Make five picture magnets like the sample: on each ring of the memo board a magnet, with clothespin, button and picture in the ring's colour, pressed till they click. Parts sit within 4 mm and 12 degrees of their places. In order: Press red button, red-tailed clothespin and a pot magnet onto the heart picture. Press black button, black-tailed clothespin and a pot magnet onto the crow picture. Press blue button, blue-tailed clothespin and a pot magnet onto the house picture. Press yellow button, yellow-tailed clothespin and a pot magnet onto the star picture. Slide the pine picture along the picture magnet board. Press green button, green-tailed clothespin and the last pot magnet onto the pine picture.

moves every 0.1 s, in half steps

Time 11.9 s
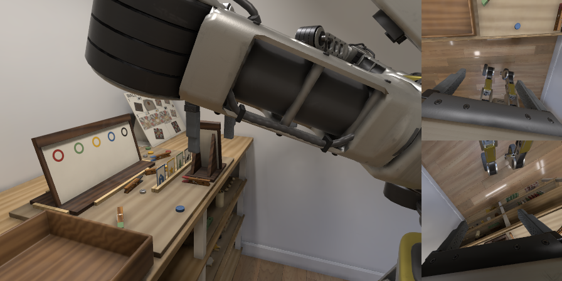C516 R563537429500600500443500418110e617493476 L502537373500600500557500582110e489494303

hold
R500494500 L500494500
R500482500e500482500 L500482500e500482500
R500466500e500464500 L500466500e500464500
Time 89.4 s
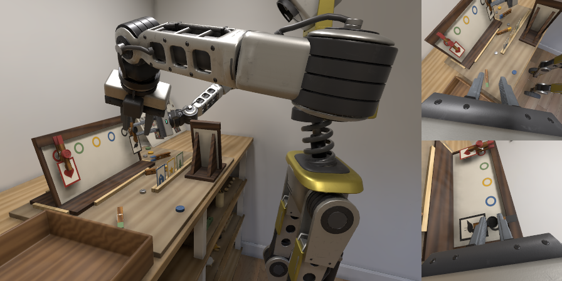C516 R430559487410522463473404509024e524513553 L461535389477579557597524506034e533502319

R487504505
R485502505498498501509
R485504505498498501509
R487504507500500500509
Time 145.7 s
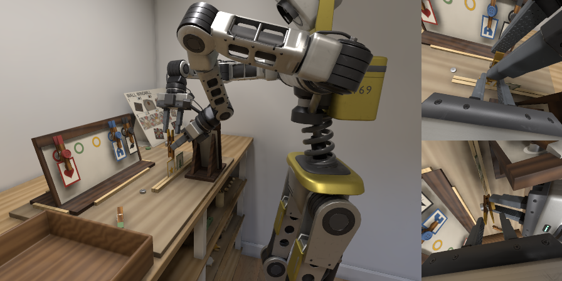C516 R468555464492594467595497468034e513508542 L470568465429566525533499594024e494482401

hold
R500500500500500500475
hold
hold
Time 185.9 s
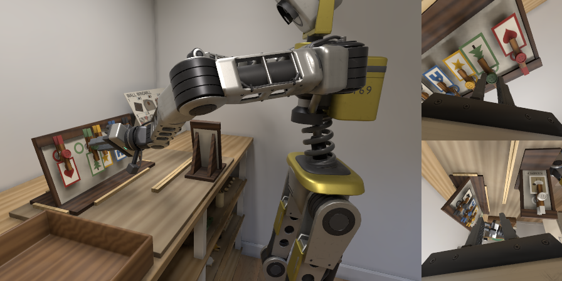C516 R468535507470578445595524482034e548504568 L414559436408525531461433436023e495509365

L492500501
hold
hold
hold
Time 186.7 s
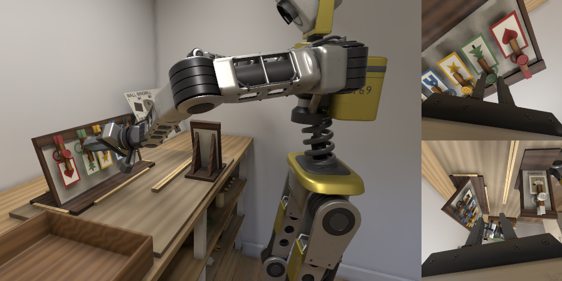C516 R468535507470578445595523482034e548504568 L410560437408526530460433437024e494509367

L485504505498500501509
L489502504498500501509
L492502503
L494502502500500500509
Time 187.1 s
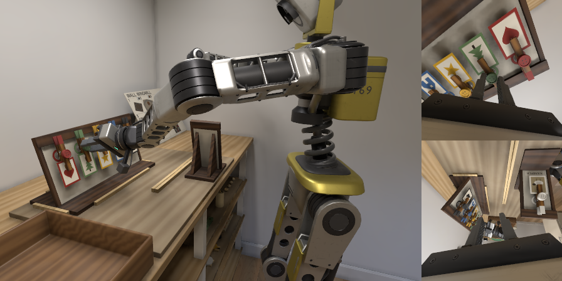C516 R468535507470578445595523482034e548504568 L408560438408526530460432438025e494510369

hold
hold
L500500500
L504500499
hold
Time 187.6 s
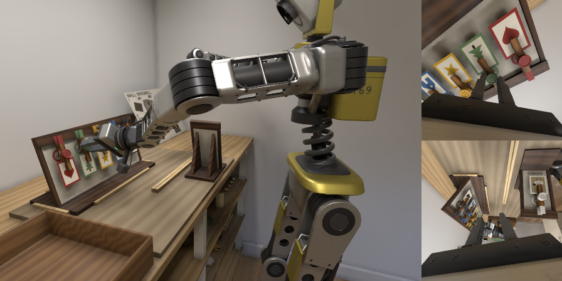C516 R468535507470578445595523482034e548504568 L408561438408526530460432438025e494510369

L504500499
hold
hold
L502500499500500500510
hold
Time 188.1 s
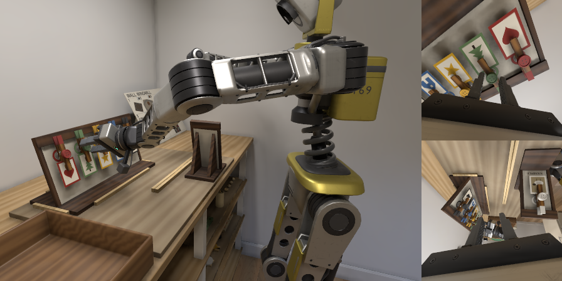C516 R468535507470578445595523482034e548504568 L409561437408526530460432438035e494510369

hold
hold
L504498499
L521494493
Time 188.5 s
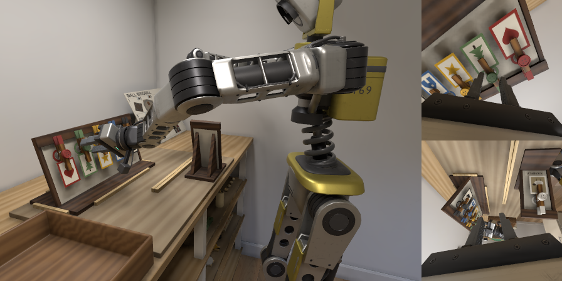C516 R468535507470578445595523482034e548504568 L410560437408526530460432438035e494510369

L538488487
L545482484
L546476486
L550464485
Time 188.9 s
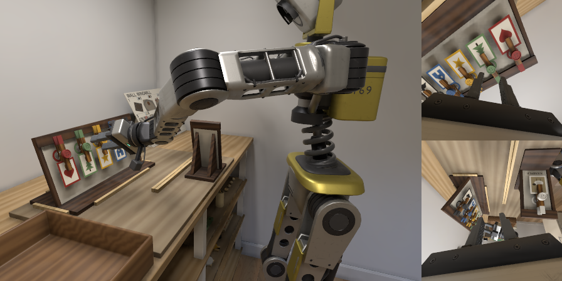C516 R468535507470578445595523482034e548504568 L418557434408526530460432438035e495506361

L557450482
L560442479
L557442482e520454459
L548452485
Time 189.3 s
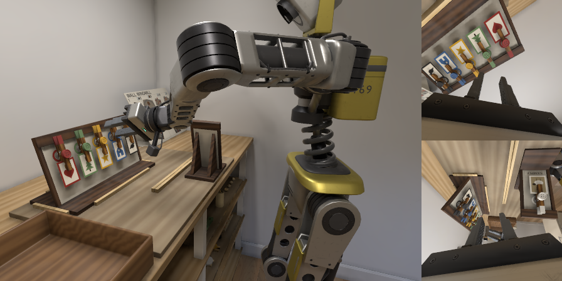C516 R468535507470578445595523482034e548503568 L432543430408526530460432438035e499498352

L538464489
L521482493
hold
L500500500
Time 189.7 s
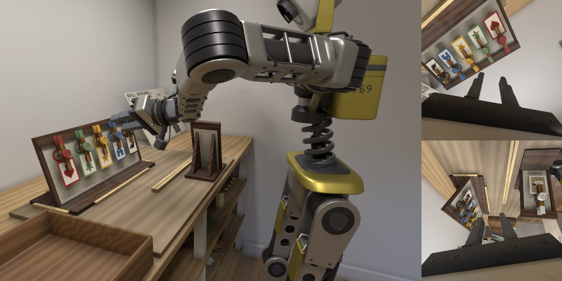C516 R468535507470578445595523482034e548503568 L436540428408526530460432438035e501494349

hold
hold
hold
hold
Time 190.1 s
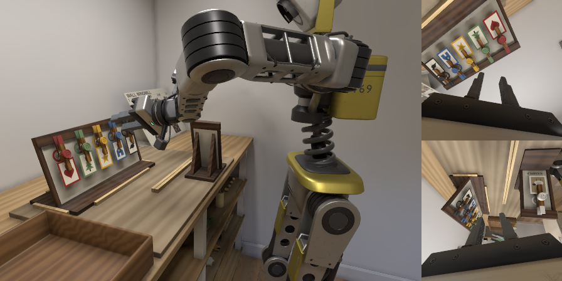C516 R468535507470578445595523482034e548503568 L436540428408526530460432438035e501494349

hold
hold
hold
hold
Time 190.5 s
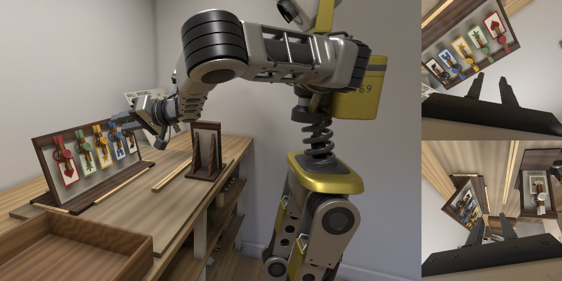C516 R468535507470578445595523482034e548503568 L436540428408526530460432438035e501494349

done
